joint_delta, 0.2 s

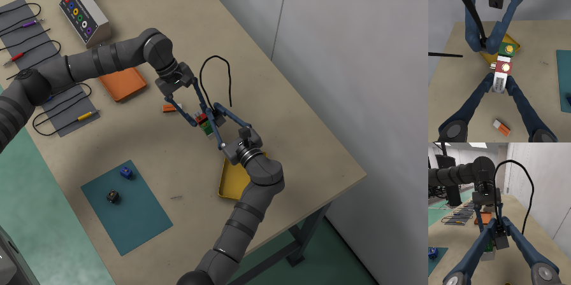R joints 64 4 -42 44 -82 73 -112, 715 119 1075, 9 99 -10, 97 -6 24, 9. L joints 74 35 -63 64 -106 90 -102, 699 167 995, 15 -61 -78, -97 6 -23, 29. Camera 192 -493 2399, 31 36 -88, 79 -61 3

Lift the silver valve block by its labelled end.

R517491495466501520476492 L500500502498502500502471
